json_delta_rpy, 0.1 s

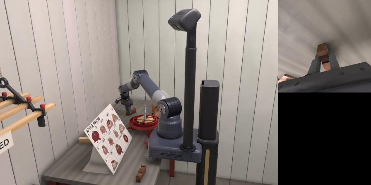R 488 -498 30, -10 -19 -98, 86 -51 1, 24. Base. Camera -123 1315 817, 26 -92 -31, -96 -26 -3

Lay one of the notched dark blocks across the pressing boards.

{"arm": {"position": {"x": -0.1, "y": 0.2, "z": 2.3}, "grip": 0.11}}
